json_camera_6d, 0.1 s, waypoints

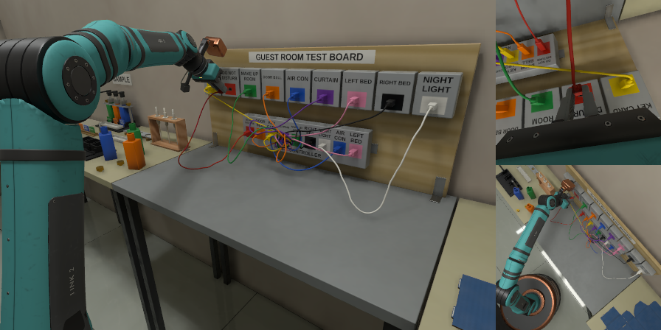R -97 -278 1112, 49 35 80, -79 -20 58, 16. Camera 446, -5 -92 -39
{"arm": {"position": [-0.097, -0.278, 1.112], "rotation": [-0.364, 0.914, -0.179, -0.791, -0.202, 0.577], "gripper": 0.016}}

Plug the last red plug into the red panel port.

{"arm": {"position": [-0.097, -0.278, 1.112], "rotation": [-0.365, 0.913, -0.179, -0.791, -0.203, 0.577], "gripper": 0.000}}
